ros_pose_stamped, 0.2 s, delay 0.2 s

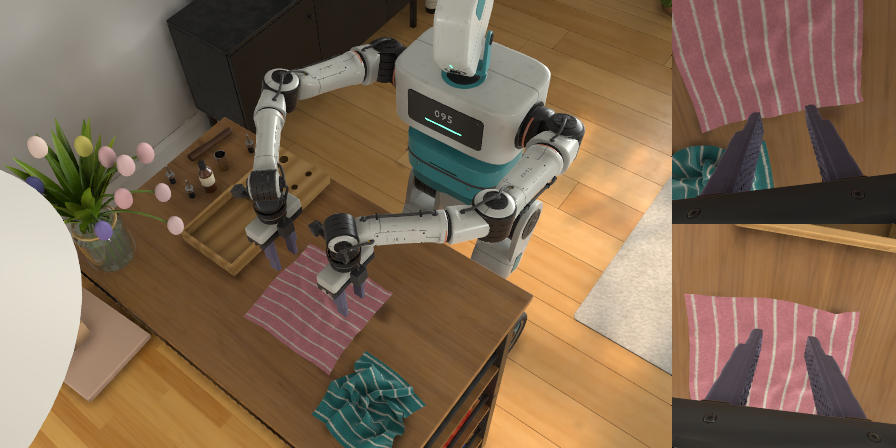R 580 -144 1040, 0 0 -100, -100 0 0, 46. L 581 57 1039, -1 0 -100, -100 1 1, 46. Base. Camera 1119 608 2344, -42 -44 -80, -63 77 -9
right_pose: {position: {x: 0.5801, y: -0.1436, z: 1.0396}, orientation: {x: 0.706, y: -0.708, z: 0.000, w: 0.001}}
right_gripper: {position: 0.0460}
left_pose: {position: {x: 0.5810, y: 0.0573, z: 1.0394}, orientation: {x: 0.704, y: -0.710, z: -0.001, w: 0.003}}
left_gripper: {position: 0.0460}
base: {forward: 0.0000, left: 0.0000, turn_left: 0.000}

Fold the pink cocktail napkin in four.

right_pose: {position: {x: 0.5849, y: -0.1443, z: 1.0195}, orientation: {x: 0.709, y: -0.705, z: 0.001, w: 0.001}}
left_pose: {position: {x: 0.5843, y: 0.0578, z: 1.0192}, orientation: {x: 0.707, y: -0.707, z: -0.001, w: 0.003}}
